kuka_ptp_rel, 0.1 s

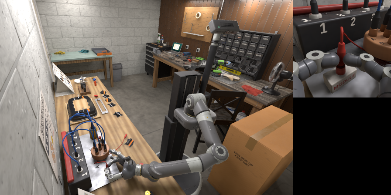R joints 6 113 -83 95 24 20 172, 222 -701 67, -49 -86 -11, -87 50 -3, 5, tips 0 -17 157, 30 94 176, 0 12 160, -30 95 176. Torso joints 791. Base. Camera 818 -740 867, -80 35 -49, 37 93 5

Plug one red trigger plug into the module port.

PTP_REL {A1 -0.10, A2 -0.40, A3 0.00, A4 0.39, A5 0.01, A6 -0.25, A7 -0.26}
GRIP(0.0)
SET_thumb({thumb_x 0.0, thumb_y -9.0, thumb_z 4.0})
SET_middle({middle_x 0.0, middle_y 15.0, middle_z 9.0})
